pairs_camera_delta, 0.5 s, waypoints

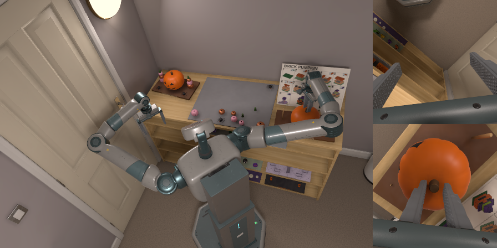R 767 -101 1715, 20 61 76, -24 -73 65, 31. L -201 21 1722, 20 62 76, -86 49 -17, 128. Base. Camera 1581, -20 -61 -76

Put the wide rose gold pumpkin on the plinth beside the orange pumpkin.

R: position x=-72 y=+1 z=+10 rotation rx=+0.2 ry=+0.2 rz=+0.0 | L: position x=+0 y=+0 z=+0 rotation rx=+0.1 ry=+0.0 rz=+0.0 | base forward=+0 left=+0 turn_left=+0.0
